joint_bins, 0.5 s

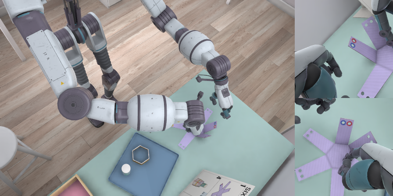R joints 66 13 -69 68 60 -83 37, 687 69 857, -57 -2 -82, 80 24 -56, 0, tips 44 96 117, 40 135 150, 7 50 80. L joints 31 23 -15 89 25 -66 -4, 755 270 844, 7 8 -99, -96 28 -4, 29, tips 24 -24 133, 25 -93 135, 9 -54 93. Torso joints 562. Base. Camera 853 -400 1932, -31 35 -88, 68 73 6

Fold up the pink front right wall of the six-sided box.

128 128 128 128 128 128 128 0 128 128 128 128 128 128 128 128 128 121 125 128 127 115 139 135 63 128 128 128 128 128 128 128 128 128 128 128 128 128
